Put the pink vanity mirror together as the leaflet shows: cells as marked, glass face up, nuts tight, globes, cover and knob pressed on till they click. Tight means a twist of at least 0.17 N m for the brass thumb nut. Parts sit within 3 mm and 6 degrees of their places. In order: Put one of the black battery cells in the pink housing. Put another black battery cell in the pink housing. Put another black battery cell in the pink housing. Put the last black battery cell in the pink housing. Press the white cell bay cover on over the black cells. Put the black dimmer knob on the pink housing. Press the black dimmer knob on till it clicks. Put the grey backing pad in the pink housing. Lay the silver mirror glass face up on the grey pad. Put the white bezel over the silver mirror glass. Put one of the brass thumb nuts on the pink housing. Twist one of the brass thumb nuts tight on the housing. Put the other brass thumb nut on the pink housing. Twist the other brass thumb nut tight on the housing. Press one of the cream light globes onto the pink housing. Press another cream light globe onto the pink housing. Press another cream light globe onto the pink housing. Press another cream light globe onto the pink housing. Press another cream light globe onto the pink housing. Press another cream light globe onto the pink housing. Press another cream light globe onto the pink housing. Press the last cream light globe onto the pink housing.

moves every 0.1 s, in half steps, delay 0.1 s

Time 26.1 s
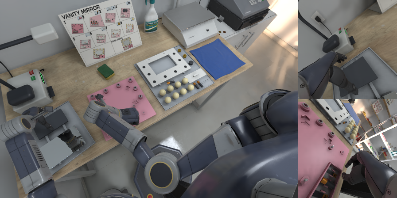C564 R488669299510598481588500548009t516530624i516563626m507543569r490541562l478540556e516609245 L380668300501600500564500423096t515512623i521394624m504394625r487393622l472396602e434634214

R625494529507498501500m500500502l500500502e543526447
R626494531507498501500r500500502e544532460
R624492536507500501500m499500502e537530474
R622492541505500502500m499500502r500499501l501500501e529530486
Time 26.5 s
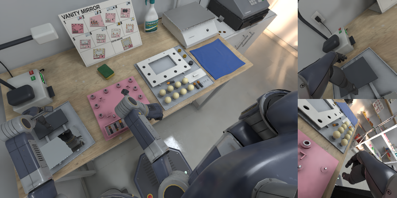C564 R515668306507599485587501549008t515530624i515563626m507543572r490541565l478539558e525613232 L380668300500600500564500423096t515512623i521394624m504394625r487393622l472396602e434634214

R618494548505498502500m500500502r500499501e521530498
R615494555507498501500m500500502e511530511
R611492561507500501500e498530527
R607492567507500501500e488530544
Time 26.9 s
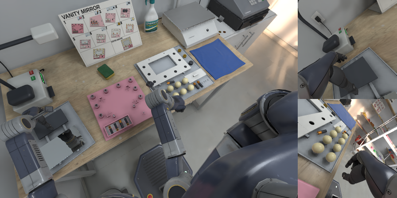C564 R540666318505599489587501550008t515530624i515563626m506543574r490540566l479539559e530620231 L380668300500600500564500423096t515512623i521394624m504394625r487393622l472396602e434634214

R603492573505500502500e483534562
R599492580506498504500e484542581
R594492584508498503500
R591492587508498503500
